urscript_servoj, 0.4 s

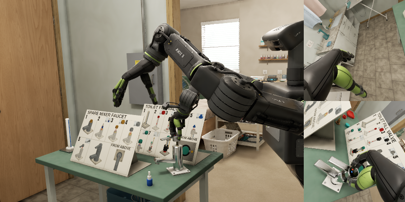R joints 118 44 -123 116 -105 95 -48, 458 -272 176, 0 0 -100, 44 -90 0, 31, tips 15 23 124, 24 69 125, 6 69 125, -10 40 61, -21 39 55. L joints 109 31 -69 79 73 -98 44, 568 161 421, 0 0 -100, -100 0 0, 96, tips 15 12 123, 21 -106 124, 4 -106 125, -13 -107 122, -28 -104 102. Torso joints 461. Base. Camera 420 1055 572, 11 -98 -16, -99 -10 -5
servoj([2.0667, 0.7686, -2.1382, 2.0307, -1.8314, 1.6585, -0.8416]) # right
rq_move(172) # right
set_thumb([0.015, 0.023, 0.124]) # right
set_index([0.024, 0.069, 0.125]) # right
set_middle([0.006, 0.069, 0.125]) # right
set_ring([-0.010, 0.040, 0.061]) # right
set_little([-0.021, 0.039, 0.055]) # right
servoj([1.9023, 0.5425, -1.2076, 1.3873, 1.2680, -1.7086, 0.7750]) # left
rq_move(0) # left
set_thumb([0.015, 0.012, 0.123]) # left
set_index([0.021, -0.106, 0.124]) # left
set_middle([0.004, -0.106, 0.125]) # left
set_ring([-0.013, -0.107, 0.122]) # left
set_little([-0.028, -0.104, 0.102]) # left
set_torso([0.461])
set_base([0.000, 0.000, 0.0000])

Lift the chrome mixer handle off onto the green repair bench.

servoj([2.0108, 0.6517, -2.1071, 1.8010, -1.9424, 1.3567, -1.3305]) # right
rq_move(214) # right
set_thumb([0.017, 0.045, 0.118]) # right
set_index([0.023, 0.056, 0.123]) # right
set_middle([0.006, 0.058, 0.122]) # right
set_ring([-0.010, 0.041, 0.057]) # right
set_little([-0.021, 0.041, 0.052]) # right
servoj([1.9009, 0.5419, -1.2084, 1.3864, 1.2671, -1.7070, 0.7748]) # left
set_base([0.000, 0.000, 0.0004])
